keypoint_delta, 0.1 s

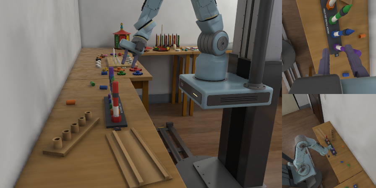R -38 195 1018, -29 83 -48, -89 -41 -17, 33. Base. Camera 361, 0 30 95, 100 0 0

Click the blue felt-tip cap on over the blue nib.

R481506534502516546510517521 B500500500
